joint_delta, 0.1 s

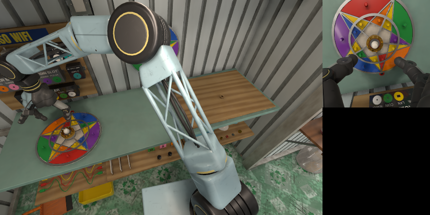R joints -23 41 44 82 -28 66 -13, 536 594 168, 0 5 -100, 12 99 5, 80, tips 0 -53 175, 30 124 157, 0 50 178, -30 118 163. Torso joints 334. Base. Camera 17 189 724, 65 -13 -75, -19 -98 0

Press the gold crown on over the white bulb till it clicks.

done
